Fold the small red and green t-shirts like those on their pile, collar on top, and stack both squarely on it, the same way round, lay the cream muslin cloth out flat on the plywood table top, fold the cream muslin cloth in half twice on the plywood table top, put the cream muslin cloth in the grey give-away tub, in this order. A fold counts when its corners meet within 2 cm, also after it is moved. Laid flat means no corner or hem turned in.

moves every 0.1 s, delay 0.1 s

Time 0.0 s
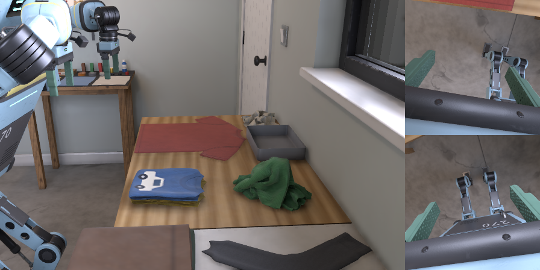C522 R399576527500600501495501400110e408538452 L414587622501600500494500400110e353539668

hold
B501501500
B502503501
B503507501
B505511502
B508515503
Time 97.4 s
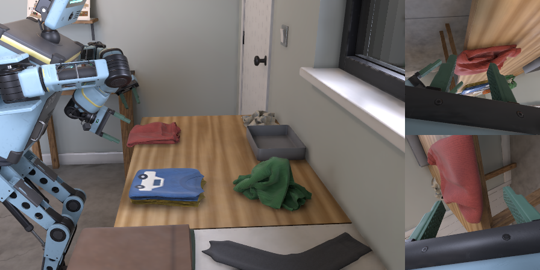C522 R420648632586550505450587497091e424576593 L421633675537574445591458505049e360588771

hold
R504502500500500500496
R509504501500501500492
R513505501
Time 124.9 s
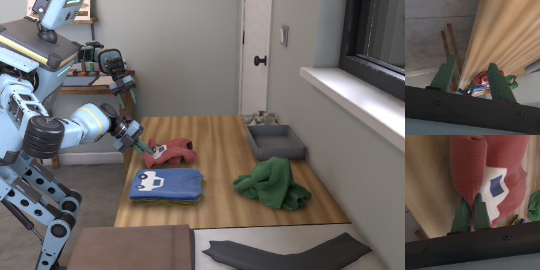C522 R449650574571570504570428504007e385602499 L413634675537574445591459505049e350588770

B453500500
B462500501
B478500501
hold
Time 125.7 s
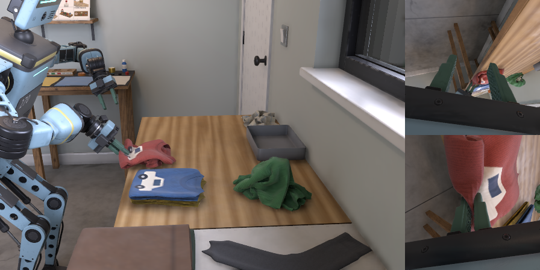C522 R432649573572570504570428504007e369602498 L396633674538574445591458506049e334588769

hold
hold
hold
hold
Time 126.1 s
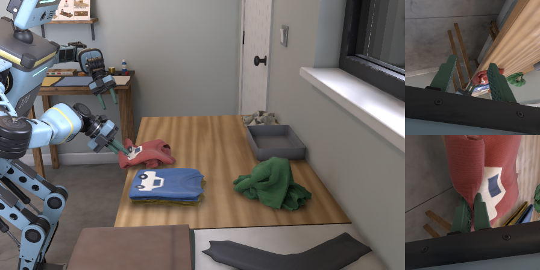C522 R432649573572570504570428504007e369602498 L396633674538574445591458506049e334588769

hold
hold
R500503500500500500504
R500505500500500501515e498506500
R499504500e497508500
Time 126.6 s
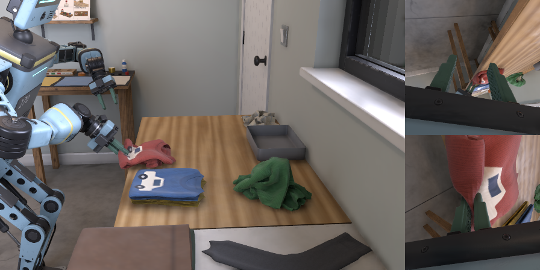C522 R432650573571570504570428504016e369603499 L396633674538574445591458506049e334588769

R499502500500500501510e497507500
R498501500e497505500
R497500500500500501505e497504499
R490495499500500501500e494505497
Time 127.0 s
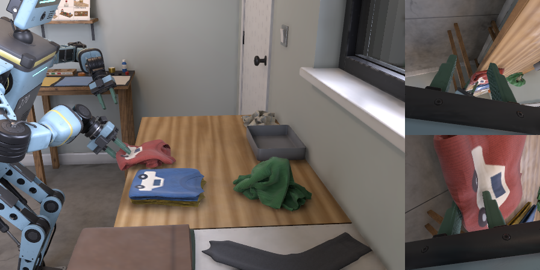C522 R431651573570571504571430504037e368605499 L396633674538574445591458506049e334587769

R483491498500500502506e492504496
R479488498500500503500e493499495
R479487499499499503503 L500500500500500500503
R484487499498497502500
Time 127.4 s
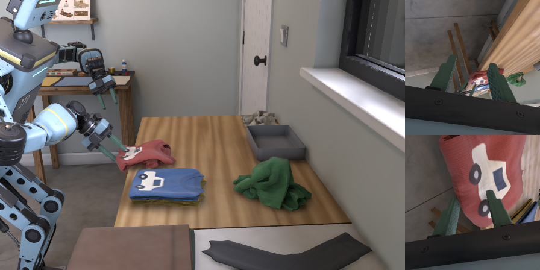C522 R424647573568573504573432504046e365605496 L396633674538574445591458506049e334588769

R489488500496495502500 L500500500500500499500
R493490501494493503500 L501500499501500499500
R496490503493491503503 L502500499501499499500
R496490504492489503500 L503500499501499499500
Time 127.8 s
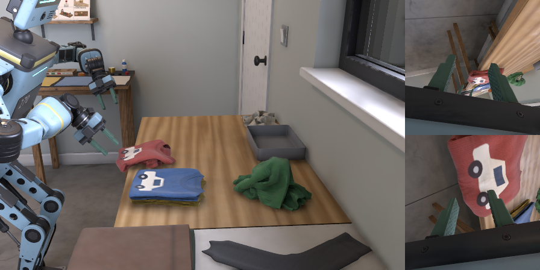C522 R419642573565576505575435515049e365602496 L396633674538574445590457505052e335588769

R496490504492489502500 L502500499501500498503
R497491504492489502500 L503500498
R497491505492489502504 L503500497501500499500
R497491505492489503500 L504500498501499499500
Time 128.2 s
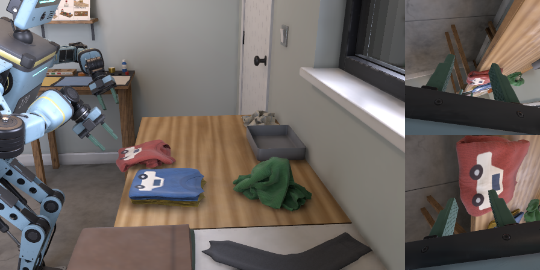C522 R418638575561579506573441535053e368599497 L397633673540574446589455505055e336588769

R497491506492489503500 L504500498501499498500
R498491506492490502500 L504500497
R498492506492490502503e510492505 L504500497501500499503
R498493506492489503500e510490506 L504500497501500499500
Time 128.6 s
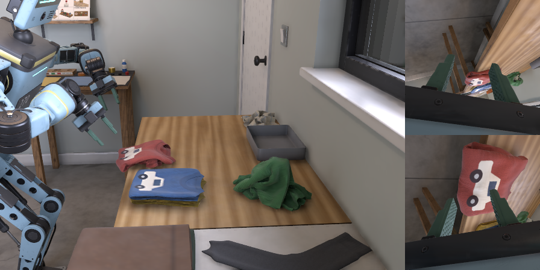C522 R417634578557582506568449553056e372596499 L399633672542574448588454505057e339589768

R498493506492489503500 L504500496501499498500
R499494507492489502500 L504500496
R499495506492490502504 L503500497500500499500
R498496506492490503500 L503500497501500499500
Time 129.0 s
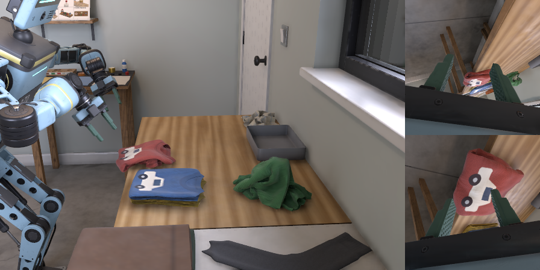C522 R416631580553585504559459569060e377594503 L400633670544574449587452505058e341590767

R498497506492489502500 L503500497501500498504
R499498506493488501500 L503500497501499498500
R499498505493488501503 L503500497501499499505
R499498505492488500500 L503500496
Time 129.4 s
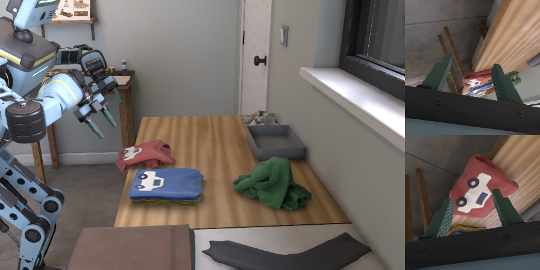C522 R415630583550587503548469582063e380592505 L402633669546573450586450505063e344591766

R500498506492487499500 L503500496501500499500
R500498506493487499500 L503500497501499498500
R500498506493487500504 L502500497501499498504
R499499507493487500500e506493505 L502500496
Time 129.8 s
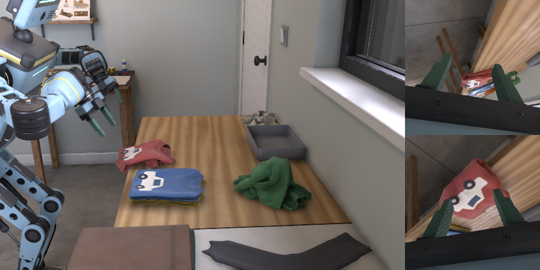C522 R415629585550587503531479593067e382591508 L403633667548573451585448506067e346592765

R499499507493487499500 L503500496501500499500
R500498506493488499500 L503500496501499499500
R500499506493488500504 L502500495501499499503
R500499507493487500500 L502500495501500499500
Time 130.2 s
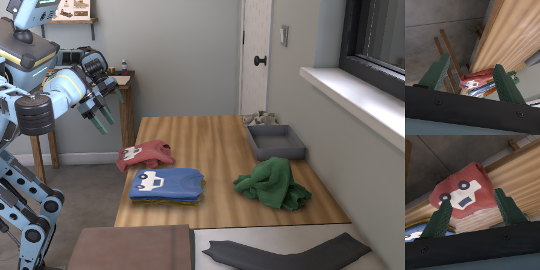C522 R415628588550587503512490599071e385588510 L404633666549573453584447505070e349593763

R499499507493487499500 L502500496501499499500
R499499506492487499500 L503500496501499498500
R500499506492487499503 L502500496501500498504
R500499507493487500500 L502500496501500499500
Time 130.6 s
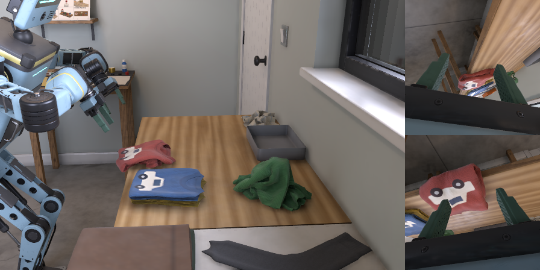C522 R415628591550587503492501600074e387587513 L405633664551573454583445505074e352594761

R500499507493487500500 L502500496501499499500
R500499506493488499500 L503500495501499499500
R499499506493488499504e505493507 L502500495501499499504
R499500507493487500500e505492507 L502500496501499499500
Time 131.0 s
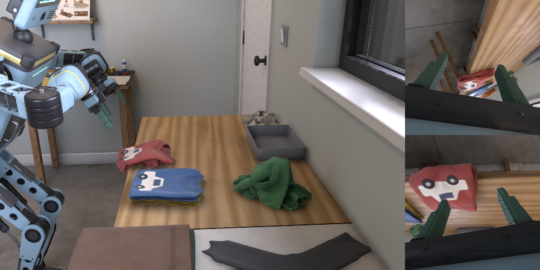C522 R415627594550586503474512596078e389585516 L406634662553573456582443505078e355595759

R500500507493487500500 L502500496501500498500
R500499506493487499500 L503499496501500498500
R499499506493487499503 L502500496501499499500
R500500506494487498500 L502500496501499499500
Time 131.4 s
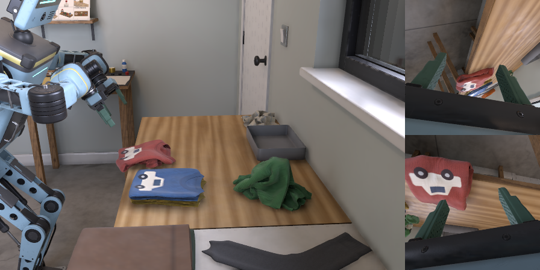C522 R415627597550587503456522587081e391583518 L407633660555572457581442505078e358597758

R500500506495488496500 L502500496501500499503
R500500507496488495500 L502500496501500499500
R500500507497487495500 L502500497501499499500
R500501507497487495500 L502500497501499499500
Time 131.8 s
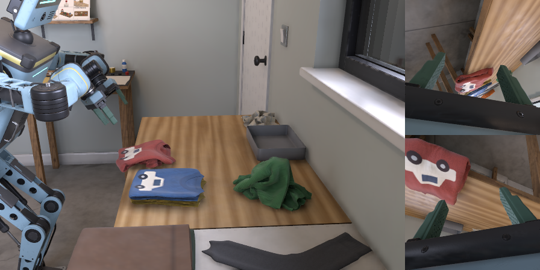C522 R415627600554584507442531575081e392583519 L408633658556572459580440505081e360597756

R500501506496488495503 L502500496501499499500
R500501507496487495500 L502500496501499499500e506499495
R500501507497487495500 L502500496501499498503e506499495
R500503507497488495500 L502500497
